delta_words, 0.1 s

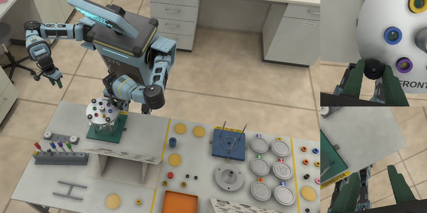R -618 1229 1056, 1 100 1, -89 1 45, 44. L -271 1325 987, 0 100 -1, -95 0 32, 28. Base. Camera 1539, 0 81 59, 100 0 0

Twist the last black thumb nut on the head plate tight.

R right 0 L up 1 near 1 cw 27 tipright 1 close 9 B500500500
